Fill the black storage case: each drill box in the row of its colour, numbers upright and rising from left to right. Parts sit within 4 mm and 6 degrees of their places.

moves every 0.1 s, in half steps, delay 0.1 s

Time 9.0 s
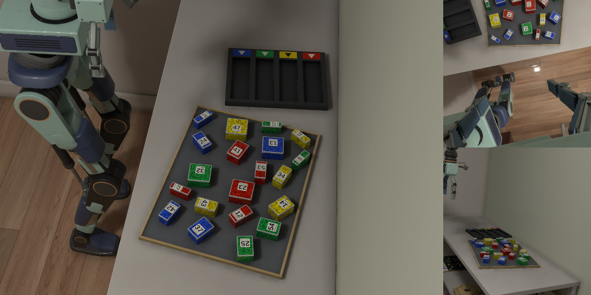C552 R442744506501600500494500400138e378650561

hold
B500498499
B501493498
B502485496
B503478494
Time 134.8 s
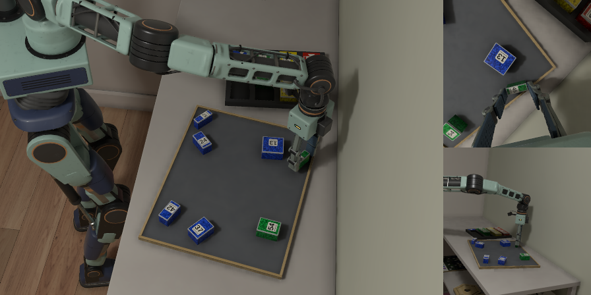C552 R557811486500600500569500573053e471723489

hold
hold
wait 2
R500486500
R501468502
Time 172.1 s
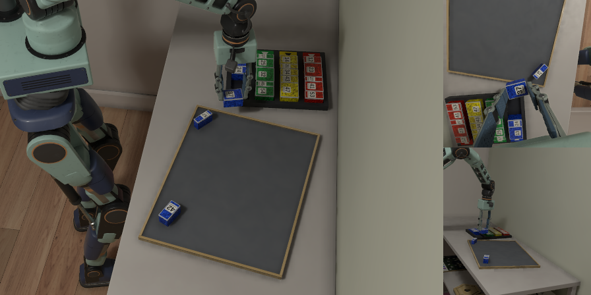C552 R515796530500600500401500489049e448677495

R524506606500520500500
R521512590501516497500
R515516573501514497500
R510518547
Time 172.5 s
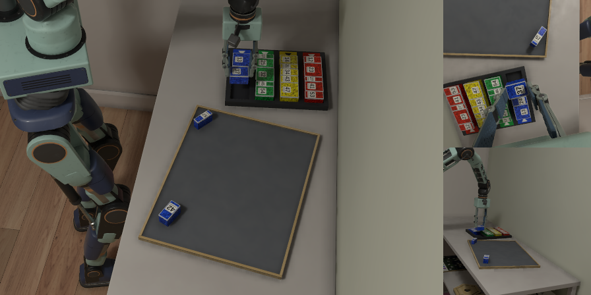C552 R519798551500600500400500502049e460678506

R506518523500504500500
R503512508
R501506502
R500502500
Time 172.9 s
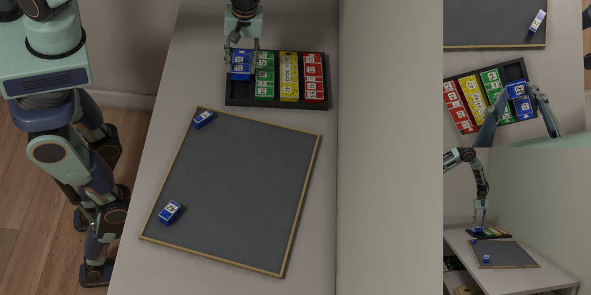C552 R520801556500600500400500505049e464680511

R499502498
hold
R500500500
hold
hold
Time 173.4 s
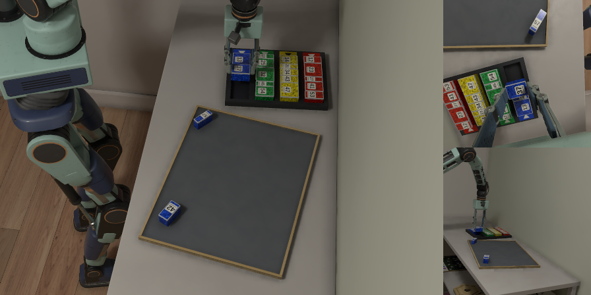C552 R520802556500600500400500505049e464681510

R500506500
R500514500502500499500
R500522500
R500526500
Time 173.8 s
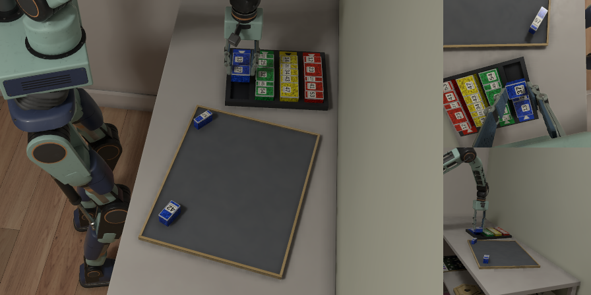C552 R520804556500600501400500505049e465681510

R501528502
R501526502
R501522502
R500516500
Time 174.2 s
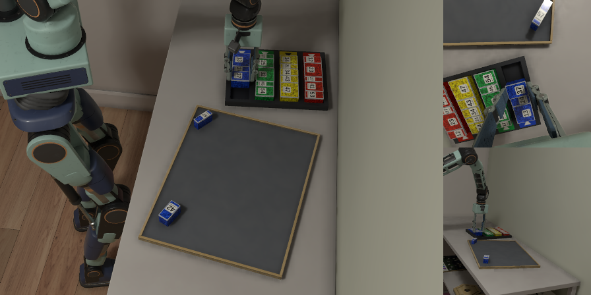C552 R520810556500600501400500505049e468685510

R500508500
hold
hold
R500500500500500500510
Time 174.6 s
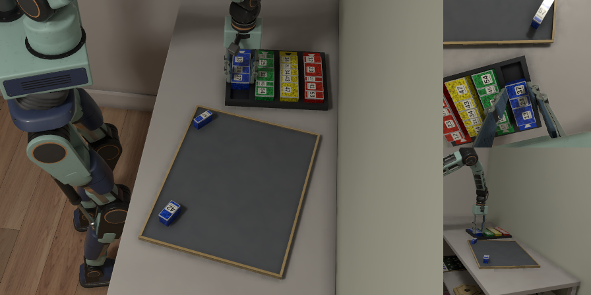C552 R520811556500600501400500505049e469686511

R500500500500500500505
hold
hold
R500492500
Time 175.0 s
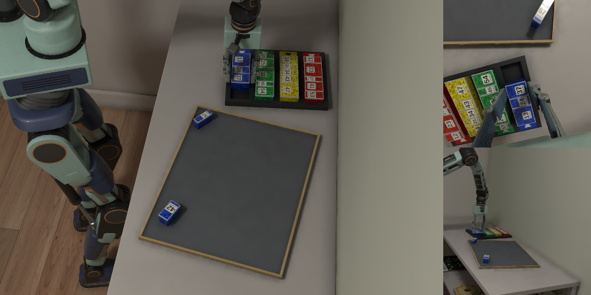C552 R520811556500600501400500505054e469686511

R500480500
R493464486500498500500
R485450463500490500500
R474450437500484500500
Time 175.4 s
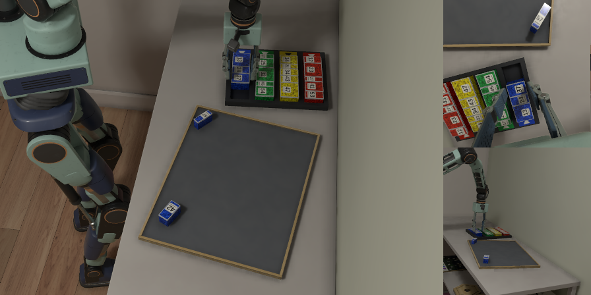C552 R519806554500600501400500504054e466683510

R466466419500478500500
R462482407501474502508
R460494404501474502500
R460500402500474500500
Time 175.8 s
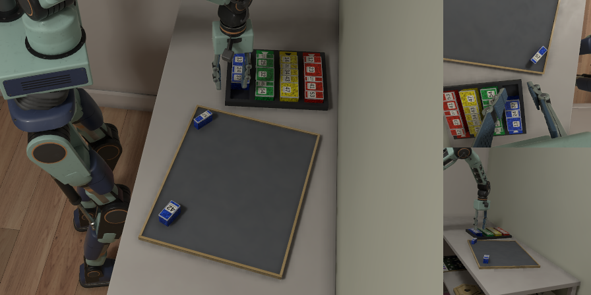C552 R512799536500600501401501487057e453677500

R460500404498474501500
R460500404498474501500
R459500406501474502500
R460500402501474502500
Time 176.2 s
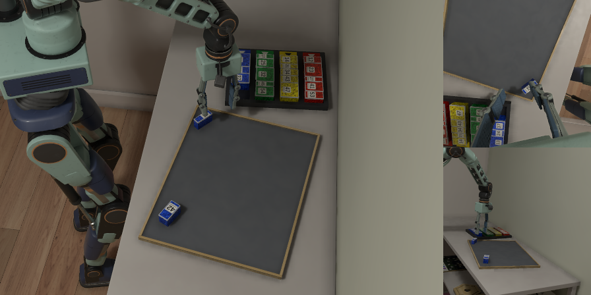C552 R504799515501600501405501468062e439677489

R459500400498474501500e434514457
R460502402498474501500
R461500406498474501500
R460500402500474500500
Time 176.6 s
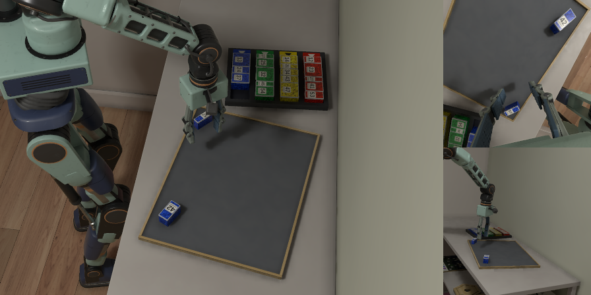C552 R495799494500600501413501450062e425679480

R460500404500474500500
R460502402498474501500
R461502406498474501500
R459502404498474501500
